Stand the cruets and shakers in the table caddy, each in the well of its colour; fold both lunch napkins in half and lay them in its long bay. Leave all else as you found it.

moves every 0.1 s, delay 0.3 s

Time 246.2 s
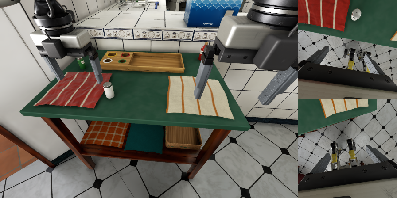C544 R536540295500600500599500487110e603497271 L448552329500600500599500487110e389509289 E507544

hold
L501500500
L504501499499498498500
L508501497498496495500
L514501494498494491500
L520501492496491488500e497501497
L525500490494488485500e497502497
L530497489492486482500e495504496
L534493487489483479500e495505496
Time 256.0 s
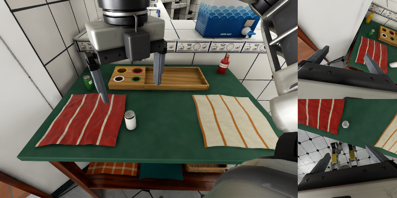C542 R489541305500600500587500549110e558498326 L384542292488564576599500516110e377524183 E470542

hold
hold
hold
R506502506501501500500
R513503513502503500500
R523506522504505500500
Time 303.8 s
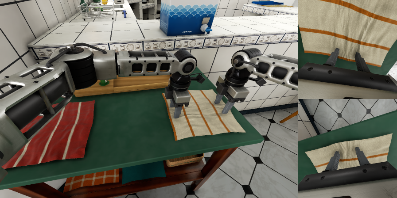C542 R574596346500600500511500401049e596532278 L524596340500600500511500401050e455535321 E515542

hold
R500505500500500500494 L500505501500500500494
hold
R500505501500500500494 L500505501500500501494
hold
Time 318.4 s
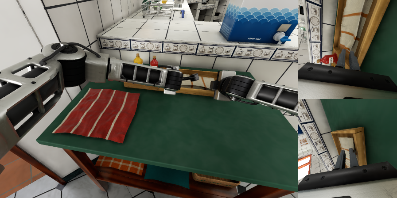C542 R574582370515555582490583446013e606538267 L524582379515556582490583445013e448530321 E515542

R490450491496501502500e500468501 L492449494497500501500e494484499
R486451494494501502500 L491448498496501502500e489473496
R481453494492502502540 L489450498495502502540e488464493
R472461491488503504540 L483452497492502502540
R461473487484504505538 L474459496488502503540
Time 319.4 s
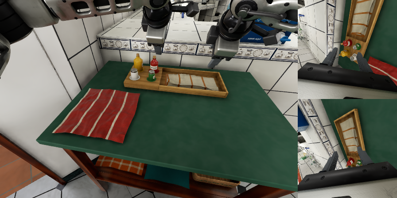C542 R546544355513583554476556421060e592511277 L503536369514578561478562425061e428506316 E515542

R449510481479505506500 L450505490478505507500e481501493
R453520483481504506500 L451513490478505507500e484503494
R460531485484504505500 L455522491480505506500
R471541489489503504500 L465535493485504505500
R481548493493502503500 L474545495490502504500
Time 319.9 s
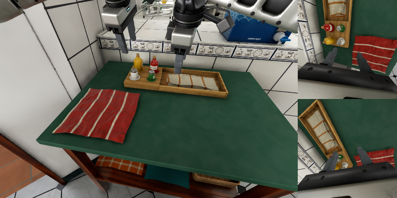C542 R518549344505599516463517409060e568511288 L476539364507597523464524410061e415507312 E515542

R488550496495501502500 L484550496493501503500
R491546497496501501500 L490552498495501502500e493518500
R493534498 L493551499497501501500
R496522499499500501500 L494546499498501501500
R498511499 L495534499498500501500
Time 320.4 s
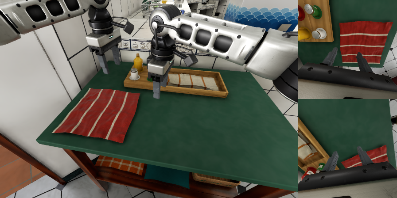C542 R507574340501600501459501409060e560524291 L462563361501600503459503409061e409517311 E515542

L496522499
L498510499
L500503500
hold
hold
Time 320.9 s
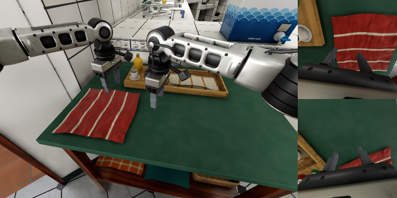C542 R506580340500600500459500409060e560528292 L460580361500600500459500409061e407524311 E515542

B500500501
B500500510
B500500527
L498500500 B500500544
R498500500 B500500555
L499500499 B500500559
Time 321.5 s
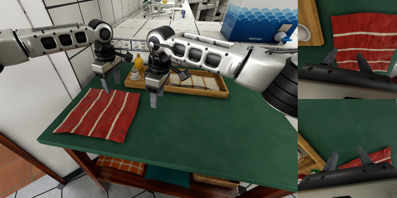C542 R506580340500600500459500409060e559528293 L460580361500600500459500409061e406524310 E515542

B500500555
B500500545
B500500529
R501500500 L501500500
R502500500 L502500501
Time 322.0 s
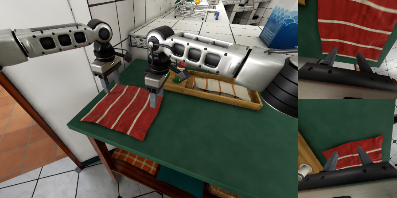C542 R506580340500600500459500409060e560528292 L460580361500600501459501409061e407524311 E515542

hold
L500500500
hold
hold
R500501500 L500501500
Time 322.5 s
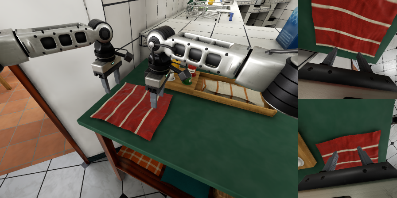C542 R506580340500600500459500409060e560528292 L460580361500600500459500409061e407524311 E515542

R500506500 L500506500
R500513499 L500513500
R501521498 L500521499
R501526498 L500526499
R501526499 L499526499
R501523499 L499523499
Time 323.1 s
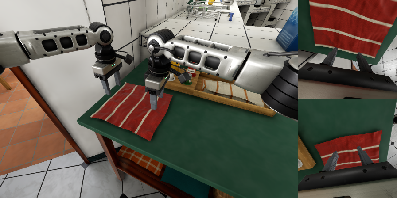C542 R506584340500600500459500409060e560531292 L460584361500600501459500409061e407526312 E515542

R501517499 L500517499
R500511500 L501511500
R500506500 L500506500
L500505500499500500497
R500505500500500499494 L500505500499500500494
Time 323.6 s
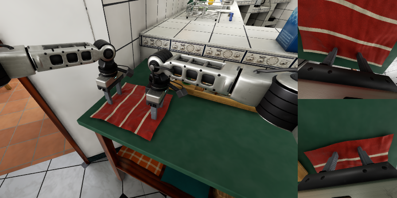C542 R506596339500600500459500409060e561536291 L460596360500600500459500409061e408531312 E515542

hold
R500505501500501500494 L500505500500500500494
hold
R501505501500500500494 L500505500500500500494
hold
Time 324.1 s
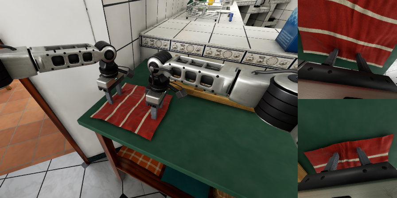C542 R506596339500600500459500409049e560536292 L460596361500600500459500409050e408531312 E515542

R501505501500500500494 L499505501500500499494
hold
R501505501500500500494 L499505501500500500494
hold
R501505501500500499494 L500505501500500500494
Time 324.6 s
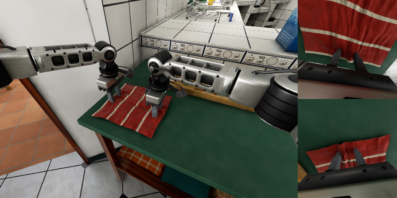C542 R506596339500600500459500409038e560536292 L460596360500600500458500409039e408531312 E515542

hold
R501505501500500500494 L500505501500500500494
hold
R501505501500500500494 L499505501500500500494
hold
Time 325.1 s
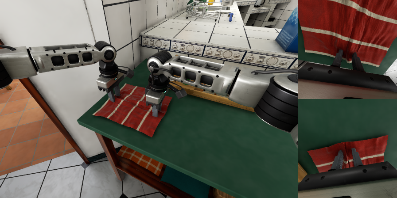C542 R506596339500600500459500409022e560536292 L460596360500600500458500409022e408531312 E515542

R501505501500500500494 L499505501500500500494
hold
R501505501500500499497 L500505501500500500496
hold
R501505501500500500497 L500505501500500500497
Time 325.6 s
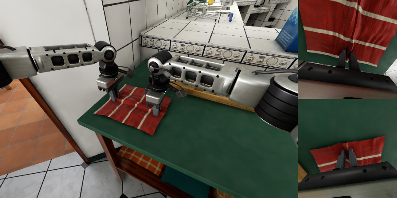C542 R506596339499600500459500409011e560536292 L460596360500600500458500409012e408531312 E515542

hold
hold
hold
R501505501500501500497
hold
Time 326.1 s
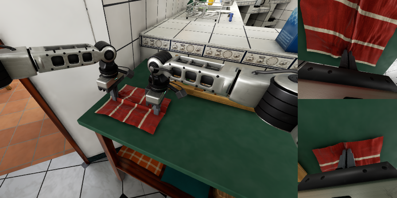C542 R506596339500600500459500409002e560536292 L460596360500600500458500409002e408531312 E515542

hold
R501499501499500500504 L500498501500500500497
R501491501 L500490501
R500477500e500495501 L500477501e498488499
R500466499e501484501 L500467500500500500504e498484498
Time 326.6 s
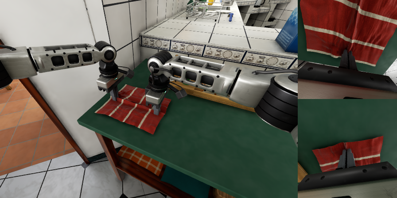C542 R506596339500600500458500409002e560536291 L460596360500600500458500409002e408531312 E515542

R501463500e501477502 L500463500e498484498
R500462500e499477500 L500462500e500492500
R500462500 L499461500e501485499
R500461500 L499462500
R500463500 L500462500
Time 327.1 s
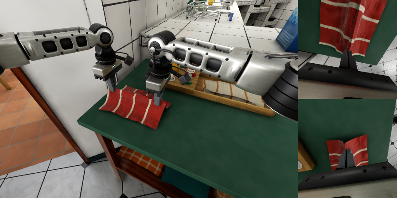C542 R506579339499600500458500409002e561527292 L460578360500600500458500409002e407525311 E515542

R500466500 L500466500
R500474500 L500474500
R500483500 L500483500
R500492500 L500492500
R500498500
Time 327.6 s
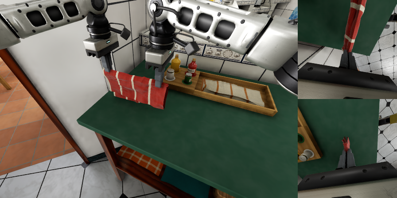C542 R506559339499600500458499409002e559517291 L460559360500600500458500409002e409516311 E515542

hold
hold
hold
hold
hold
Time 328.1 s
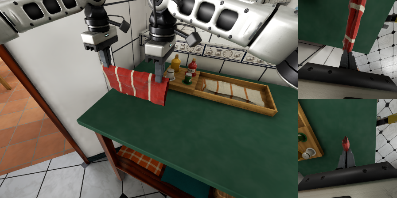C542 R506557339500600500458499409002e558516291 L460557360500600500458500409002e409515311 E515542

hold
hold
hold
hold
hold
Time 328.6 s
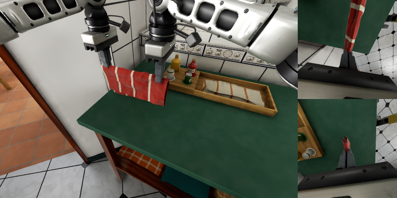C542 R506557339500600500458499409002e558516291 L460557360500600500458500409002e409515311 E515542

hold
hold
hold
hold
hold
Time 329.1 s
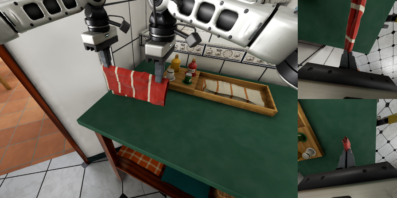C542 R506557339500600500458499409002e558516291 L460557360500600500458500409002e409515311 E515542

hold
hold
hold
hold
hold
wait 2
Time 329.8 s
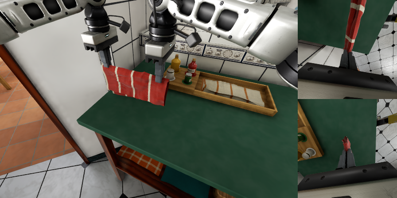C542 R506557339500600500458499409002e558516291 L460557360500600500458500409002e409515311 E515542

hold
B500500496
B500500484
B500500466
L502500501 B500500451
R502500500 B500500443
L501500500 B500500442
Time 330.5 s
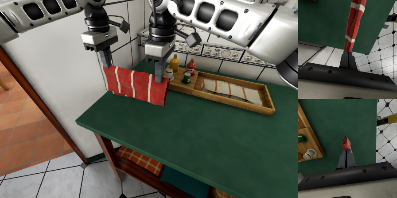C542 R506557339500600500458500409002e558516291 L460557360500600500458500409002e409515311 E515542

B500500448
R499500500500500499500 B500500461
L499500500 B500500478
L498500500
R499500500
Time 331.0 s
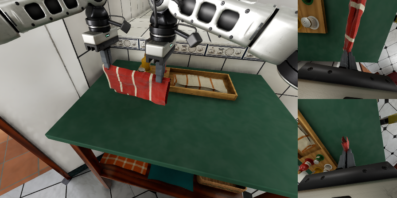C542 R507557339499600500458499409002e559516290 L460557360499600500458500409002e410515312 E515542

hold
hold
hold
hold
hold
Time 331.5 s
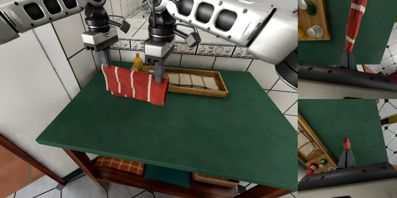C542 R506557339500600500458500409002e558516291 L460557360500600500458500409002e409515311 E515542

hold
hold
hold
hold
hold
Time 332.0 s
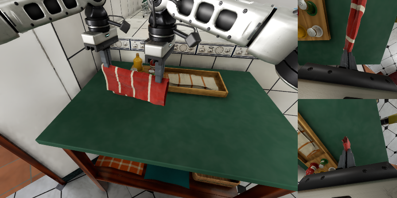C542 R506557339500600500458500409002e558516291 L460557360500600500458500409002e409515311 E515542

hold
hold
hold
hold
hold
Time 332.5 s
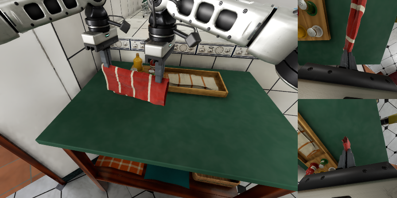C542 R506557339500600500458500409002e558516291 L460557360500600500458500409002e409515311 E515542

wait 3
R508499500501499500500 L507499500501499500500
R518499501503499499500 L517498499503499499500
R531498502505498498500 L530498498505498498500
R542496502506497498500 L540497497506497497500
R549496503507497498500 L547496497507497497500
R552496503508496497500 L550496497508497497500e526493509
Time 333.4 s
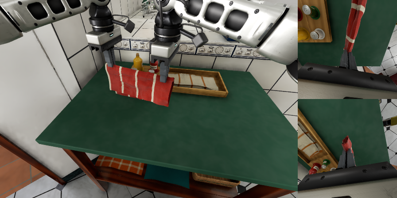C542 R514556339502600504460505408002e566515290 L467556360501600504460504408002e412515313 E515542

R553496504508496496500 L550496498509496497500e528491508
R553495507509497496500 L550495500510496496500
R551496513511496496500 L549497506511496496500
R549498520513496496500 L547499513513496496500
R546500529515496496500 L543500521515496495500
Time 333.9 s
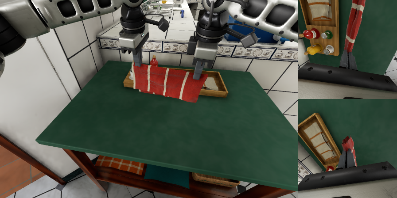C542 R545554342507597522468523408002e589515281 L497554359507597522468523408002e427512317 E515542

R541501536517496495500 L539500529517497495500
R534501543518497495500 L532501537519497495500e525500501
R528503548519497495500 L526502543520497494500
R521503552520497495500 L519503548520497495500
R515504554520498495500 L514504550520497495500
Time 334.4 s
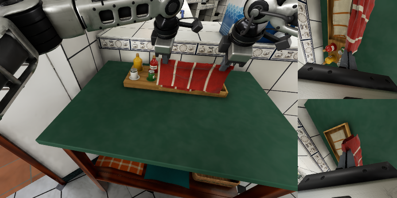C542 R567554359512587548477549416002e600518273 L518554372512587548477549416002e444512319 E515542

R512504555520498496500 L511504551520498495500
R511504554520497496500 L510503550520498496500
R510504551520497496500 L509503548519498496500
R509503547518498496500 L508503544517498496500e527515496
R506502535513499497500 L505502533513498497500
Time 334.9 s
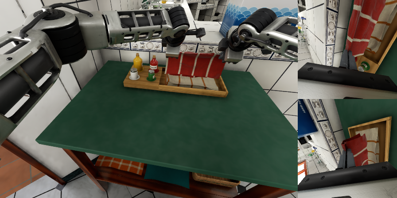C542 R577556388516563576487578439002e594526279 L527556398516562577487578439002e456519320 E515542

R503501522509499498500 L502500521509499498500
R501500511 L500500511505499499500
hold
hold
hold
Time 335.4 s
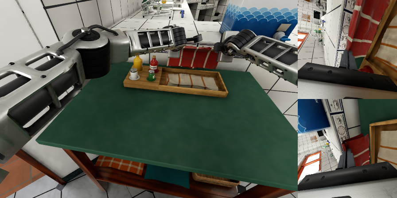C542 R580557404517544588493590456002e584532285 L530557413516544588492590457002e467526318 E515542

hold
R499500500501500500500
hold
L499500501
hold
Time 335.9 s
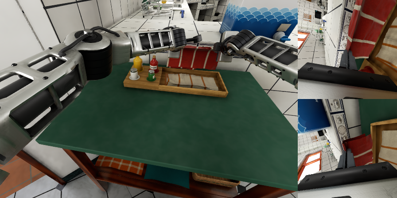C542 R580557404516544588492590457002e584532285 L530557414516544588492590457002e467526318 E515542

hold
hold
hold
hold
hold
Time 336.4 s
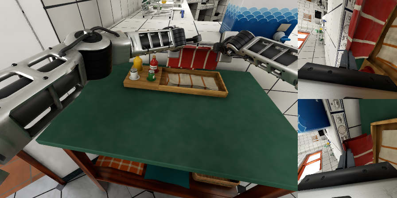C542 R580557404516544588492590457002e584532285 L530557414516544588492590457002e467526318 E515542

hold
hold
hold
hold
hold
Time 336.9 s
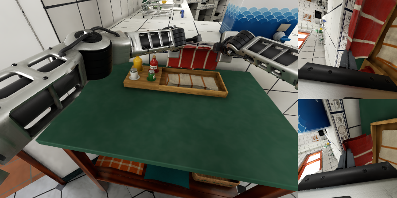C542 R580557404516544588492590457002e584532285 L530557414516544588492590457002e467526318 E515542

hold
hold
hold
hold
hold
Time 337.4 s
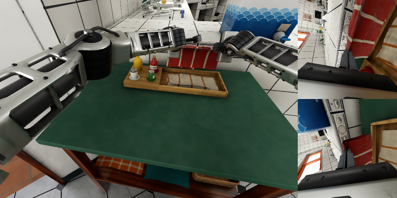C542 R580557404516544588492590457002e584532285 L530557414516544588492590457002e467526318 E515542

hold
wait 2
R500508500 L500508500
R500517499 L500517499
R499523493499500501500 L499523493499500501500
R498524485497500501500 L497523485498500501500
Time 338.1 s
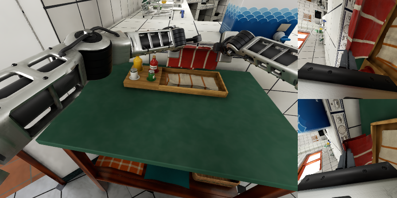C542 R580557404516544589492590457002e584532285 L530557414516544588492590457002e467527318 E515542

R497519479496500501500 L496519478497500501500
R496515475496500501500 L495515475496500501500
R496513474496500500500 L495513474496500500500
R496514474496500500500 L495514475496500500500
R496516476497500501500 L495517477496500501500e488499502
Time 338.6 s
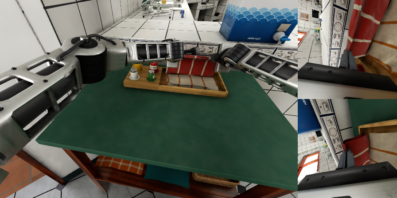C542 R579568397516548587491588453002e592537280 L528568406516547587491588453002e459529320 E515542

R496519478497500501500 L496519478497500501500e490501501
R497522481497500500500 L497521481497500501500e495505501
R497524485497500500500 L497524484497500501500
R498521488498500501500 L498522488498500500500
R499517491498500501500 L498517491498500500500
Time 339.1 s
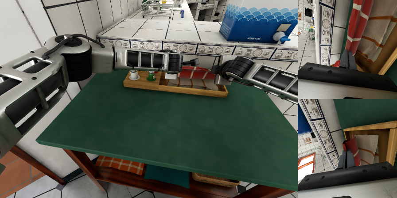C542 R576579383515554583491584447002e600540273 L526578392515554583490584447002e453530321 E515542

R499509496499500500500 L499509495
hold
R500500500
hold
hold
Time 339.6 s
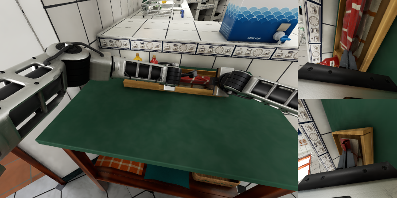C542 R575586379515556582490583445002e601543271 L525586388515556581489583445002e452533321 E515542

R500500500500500500511 L500500500500499500511
hold
L501500500
hold
R500499499 L500500499
R499496494 L499497494
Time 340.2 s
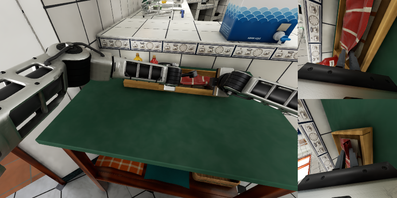C542 R575586379515556582490583445013e601543271 L525586388514556582490583445013e452533321 E515542

R498492489 L498492489
R497487483e511492491 L497486483
R496482479e514488488 L496482479
R496474478 L496474478
R496467478499500500500 L496467478499500500500
